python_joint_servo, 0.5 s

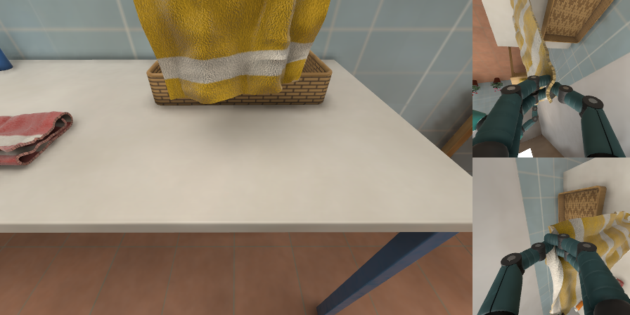R joints 120 58 -60 109 72 -98 -105, 495 -97 538, 82 -1 -57, -57 0 -82, 0, tips 0 -4 142, 12 -2 141, -12 9 146. L joints 99 69 -39 94 -70 78 69, 489 118 537, 42 -64 -65, 91 30 29, 0, tips 0 7 142, 12 -6 145, -12 -8 145. Torso joints 484. Base. Head 0 42. Camera 192 0 247, 74 0 -67, 0 -100 0
right.servo_j([2.098, 1.013, -1.039, 1.902, 1.262, -1.704, -1.839])
right.gripper.move(0.000)
right.move_thumb(0.000, -0.004, 0.142)
right.move_index(0.012, -0.002, 0.141)
right.move_middle(-0.012, 0.009, 0.146)
left.servo_j([1.733, 1.201, -0.688, 1.643, -1.225, 1.364, 1.211])
left.gripper.move(0.000)
left.move_thumb(0.000, 0.007, 0.142)
left.move_index(0.012, -0.006, 0.145)
left.move_middle(-0.012, -0.008, 0.145)
torso.move(0.484)
base.move(0.000, 0.000, 0.000)
head.move(0.000, 0.735)

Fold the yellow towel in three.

right.servo_j([2.041, 0.973, -1.075, 1.769, 1.209, -1.625, -1.931])
right.move_thumb(0.000, 0.014, 0.131)
right.move_index(0.012, -0.009, 0.138)
right.move_middle(-0.012, -0.010, 0.137)
left.servo_j([1.719, 1.117, -0.729, 1.502, -1.273, 1.345, 1.104])
left.move_thumb(0.000, -0.011, 0.132)
left.move_index(0.012, 0.008, 0.138)
left.move_middle(-0.012, 0.007, 0.137)
